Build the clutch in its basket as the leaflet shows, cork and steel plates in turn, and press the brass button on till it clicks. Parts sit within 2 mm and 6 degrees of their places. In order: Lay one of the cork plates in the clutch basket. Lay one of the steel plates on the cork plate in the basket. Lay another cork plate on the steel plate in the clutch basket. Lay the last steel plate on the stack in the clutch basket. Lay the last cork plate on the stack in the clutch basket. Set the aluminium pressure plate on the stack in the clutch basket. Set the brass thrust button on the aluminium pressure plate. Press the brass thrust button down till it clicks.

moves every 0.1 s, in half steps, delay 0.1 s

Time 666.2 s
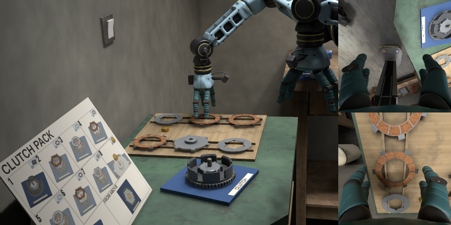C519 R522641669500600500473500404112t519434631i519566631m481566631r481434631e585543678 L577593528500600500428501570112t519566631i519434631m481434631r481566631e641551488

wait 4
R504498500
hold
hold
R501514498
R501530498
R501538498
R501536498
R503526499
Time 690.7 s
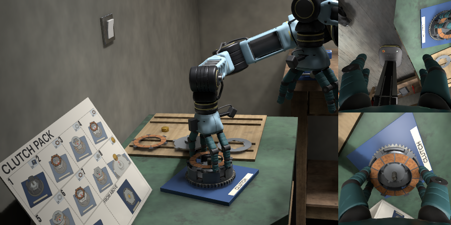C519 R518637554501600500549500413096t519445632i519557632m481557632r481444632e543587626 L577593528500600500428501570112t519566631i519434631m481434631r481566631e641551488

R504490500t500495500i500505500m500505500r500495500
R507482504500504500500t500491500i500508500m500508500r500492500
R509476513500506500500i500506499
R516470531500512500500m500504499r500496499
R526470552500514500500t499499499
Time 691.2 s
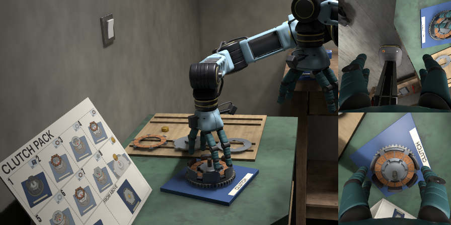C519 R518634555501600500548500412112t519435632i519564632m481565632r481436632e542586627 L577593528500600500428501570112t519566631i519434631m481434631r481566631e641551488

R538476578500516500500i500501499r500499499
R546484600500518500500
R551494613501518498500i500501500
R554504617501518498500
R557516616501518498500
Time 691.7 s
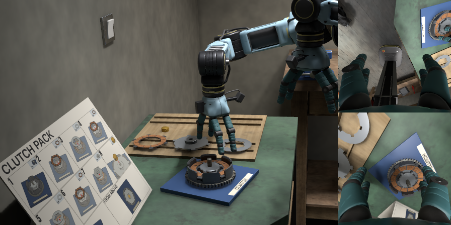C519 R524630570500600499537499407112t518434631i519566631m481566631r481434631e546579644 L577593528500600500428501570112t519566631i519434631m481434631r481566631e641551488

R555526615501518498500
R553536614501518498500
R551540610501518498500e561398560
R547540598501518498500
R540534582501518498500
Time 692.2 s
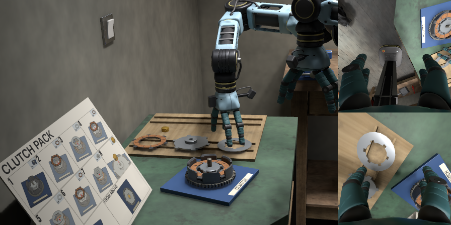C519 R535636593499600500526500403112t518434631i519566631m481566631r481434631e557557663 L577593528500600500428501570112t519566631i519434631m481434631r481566631e641551488

R530526561501516498500
R521516542501512498500
R512508522
hold
hold
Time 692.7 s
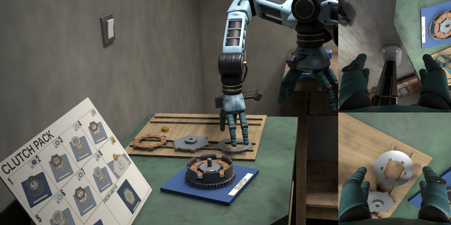C519 R540641606500600500515500401112t518434631i519566631m481566631r481434631e564547667 L577593528500600500428501570112t519566631i519434631m481434631r481566631e641551488

R503500502
hold
hold
R503514499
R503530499
R503538499
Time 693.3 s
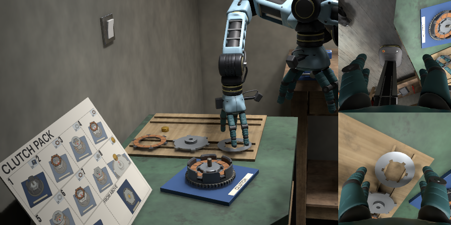C519 R540643606500600500515500401112t518434631i519566631m481566631r481434631e564547667 L577593528500600500428501570112t519566631i519434631m481434631r481566631e641551488

R503536499
R503524499
R503516499t500506500i500494500m500495500r500506500
R503508499i500489500r500511500
R503506499t500505500m500495500r500505500
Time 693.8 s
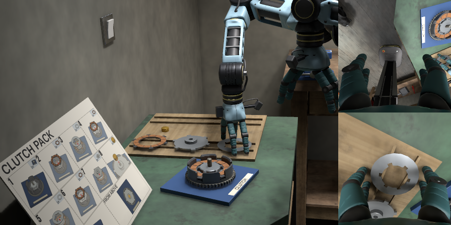C519 R540649606500600500515500401110t518437631i519563632m481564631r481437631e561551666 L577593528500600500428501570112t519566631i519434631m481434631r481566631e641551488

Rt500505500i500496499m500495500r500505500
Rt500504500i500498500m500495500r500503500
Rt500502501i500498501m500498501r500503501
R502500501t500504501i500492502m500493502r500508502
Rt500507502i500486502m500488503r500513502
Rt500508501i500485502m500486502r500515502
R503492499500496500500
R501482498500492500500t500507501m500488502
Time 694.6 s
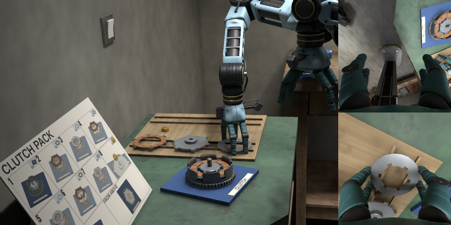C519 R540649606500600500515500401095t518445632i519555632m481556632r481444632e561551666 L577593528500600500428500570112t519566631i519434631m481434631r481566631e641551488

R499462490500484500500i500486502
R493442477500478500500
R482428450500472500500
R470424424500470500500
R457434399500470500500
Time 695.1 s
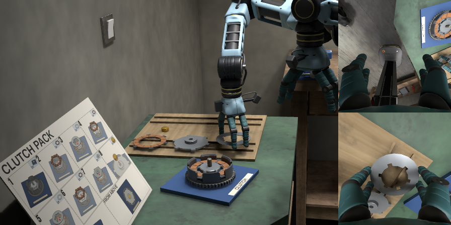C519 R539642603500600500526500404094t519445632i519555632m481556632r481444632e562550666 L577592528500600500428501570112t519566631i519434631m481434631r481566631e641551488

R451448384500470500500
R447464374500470500500
R448476370499470502500
R449486368499470502500
R449492371499470502500
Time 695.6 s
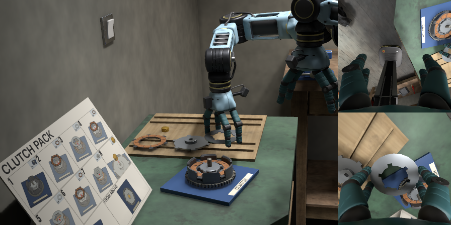C519 R529632580501600500547500412094t519445632i519555632m481556632r481444632e549571653 L577593528500600500428501570112t519566631i519434631m481434631r481566631e641551488

R453498383499470502500
R462500400501470503500
R473500426500476504500
R483500452500482504500
R491500473498488503500
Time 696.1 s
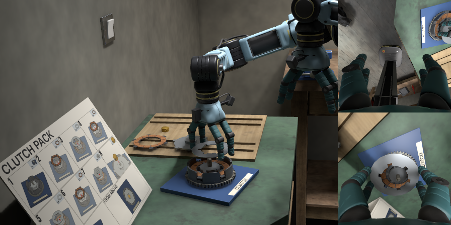C519 R519631557502600501564500423094t519445632i519555632m481556632r481444632e543585629 L577593528500600500428501570112t519566631i519434631m481434631r481566631e641551488

hold
hold
R503498499
hold
hold
R504508500
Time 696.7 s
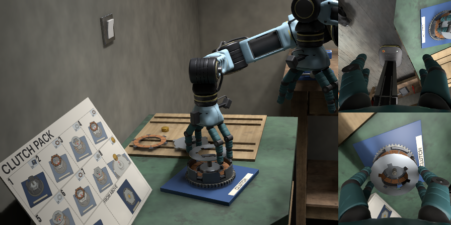C519 R518631554500600500568500427094t519445632i519555632m481556632r481444632e542586626 L577593528500600500428501570112t519566631i519434631m481434631r481566631e641551488

R503520502
R502526501
R502524501
R503516499
R503510499
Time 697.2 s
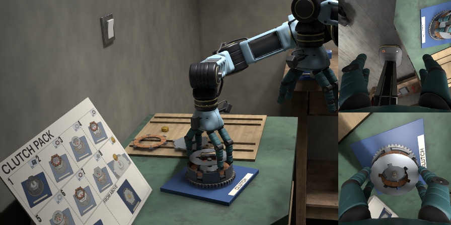C519 R518635554500600500568500427094t519445632i519555632m481556632r481444632e543587626 L577593528500600500428501570112t519566631i519434631m481434631r481566631e641551488

hold
Rt500505501i500489502m500492502r500510502
Rt500502501i500496501m500497501r500503501
R504494500t500499500i500501500m500501500r500499500
R504492500t500497500i500503500m500503500r500497500
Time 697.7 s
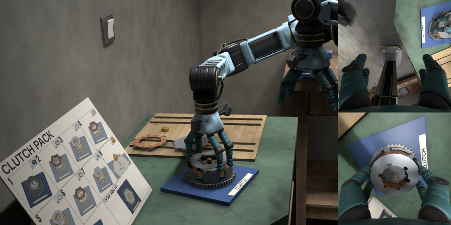C519 R518637554500600500568500427095t519445632i519556632m481556632r481444632e543588626 L577593528500600500428501570112t519566631i519434631m481434631r481566631e641551488

R503488502t500495500i500505500m500505500r500495500
R498482506500504500500t500490500i500509500m500508500r500491500
R494474513500508500500t500492500r500493500
R483470530500514500500t500496499m500504499
R472470551500520500500
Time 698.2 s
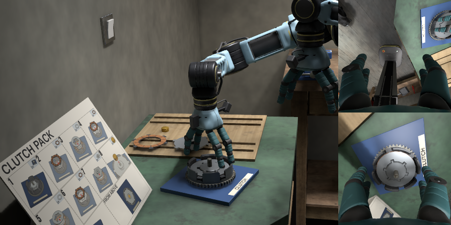C519 R517634555500600500566500425112t519434632i519565632m481565632r481435632e543587627 L577593528500600500428501570112t519566631i519434631m481434631r481566631e641551488

R458476578500524500500
R445484598500524500500
R438492610500524500500
R433498614502524501500
R432504615502524501500m500501500
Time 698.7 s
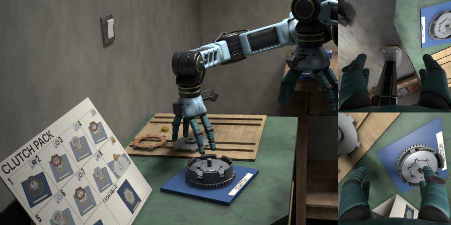C519 R507630572501600499553499415112t519434631i519566632m481565631r481434632e544581638 L577593528500600500428501570112t519566631i519434631m481434631r481566631e641551488

R433510616502526501500
R433514616500526500500
R434518615502526501500
R434518615502524501500
R434520615502524501500
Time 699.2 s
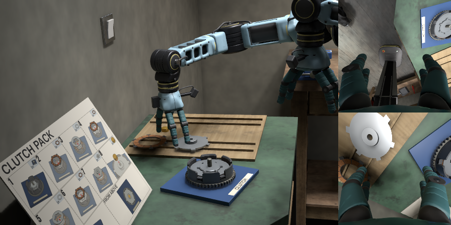C519 R492633596501600499537499407112t519434631i519566632m481567631r481434632e547575649 L577593528500600500428500570112t519566631i519434631m481434631r481566631e641551488

R436524613502524501500
R437526611502526501500
R444528600501526503500
R455526583501524503500
R467522560501520503500
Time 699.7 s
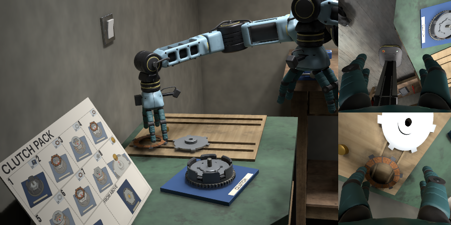C519 R479638616501600499522499402112t519434631i519566632m481566631r481434632e548575650 L577593528500600500428500570112t519566631i519434631m481434631r481566631e641551488

R480516539502514501500
R490510520502510501500
hold
R502500501502502501500
R504498500
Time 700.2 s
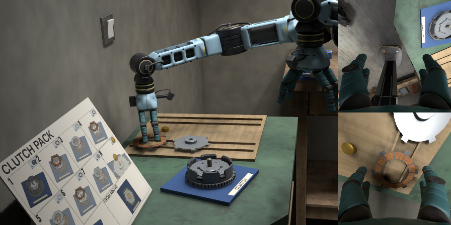C519 R474642625501600500511499401112t519434631i519566632m481566631r481434632e547576648 L577593528500600500428501570112t519566631i519434631m481434631r481566631e641551488

hold
hold
hold
R503512499
R501526498
R502536497
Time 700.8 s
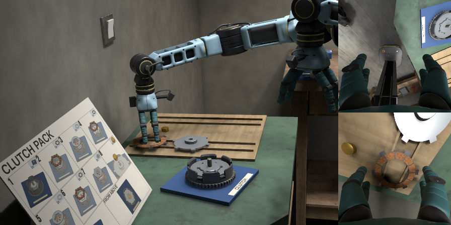C519 R474642625500600500511500401112t519434631i519566632m481566631r481434632e547577648 L577593528500600500428501570112t519566631i519434631m481434631r481566631e641551488

R503532499
R504524500
R504514500t500506501i500494500m500494500r500506500
R504508500t500506501i500489500m500489500r500510500
R504504500t500505500
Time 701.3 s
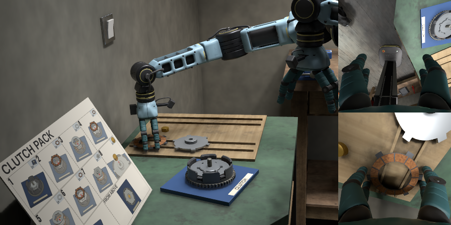C519 R474648625500600500511500401110t519437631i519563632m481564632r481437632e547579646 L577593528500600500428501570112t519566631i519434631m481434631r481566631e641551488

R503502499t500503499i500497499m500497499r500503499
Rt500503499i500498499m500501499
Rt499500500i500499500m500498500r500501500
R504498500t500503502i500493502m500492502r500507502
R504498500t500507502i500488502m500486502r500513502
R504496500t500509501i500486502m500485502r500515502
R504490500t500507501r500515502
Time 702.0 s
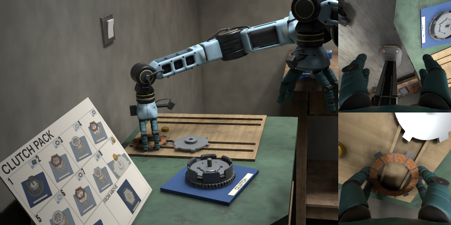C519 R474649625500600500511500401096t519443632i519555632m481555631r481443631e547580646 L577593528500600500428501570112t519566631i519434631m481434631r481566631e641551488

R507480497500496500500
R512460489500492500500i500487502
R519444474500488500500
R536434447500486500500
R553434420500484500500
